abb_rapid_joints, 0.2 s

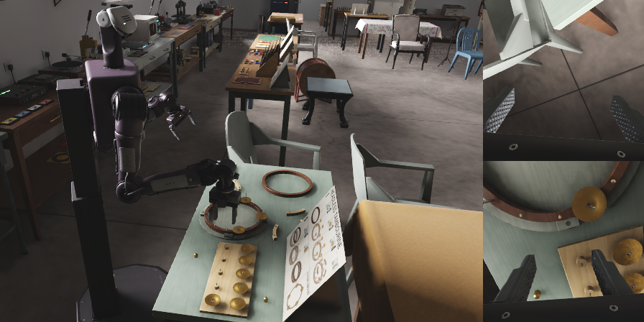R joints -9 1 21 115 16 -108 95, 364 -372 108, 0 0 -100, 76 -65 0, 63. L joints -21 -6 16 137 -2 -87 -79, 399 319 195, 46 13 -88, -78 -41 -47, 110. Torso joints 827. Base. Camera -60 -1523 973, 35 82 -45, 93 -37 3
T_ROB_R: MoveAbsJ [-9.0,1.5,20.8,115.3,15.9,-107.9,94.8], vmax, fine, tool0;
T_ROB_R: g_MoveTo 63.1;
T_ROB_L: MoveAbsJ [-20.8,-6.3,15.6,137.2,-1.9,-87.0,-78.9], vmax, fine, tool0;
T_ROB_L: g_MoveTo 110.0;
Set_torso [827.2];
Set_base [0.0,0.0,0.0];

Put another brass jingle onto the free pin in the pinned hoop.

T_ROB_R: MoveAbsJ [-7.0,1.4,29.4,112.8,15.3,-107.8,86.6], vmax, fine, tool0;
T_ROB_L: MoveAbsJ [-20.8,-6.2,15.6,137.2,-1.8,-87.0,-78.8], vmax, fine, tool0;
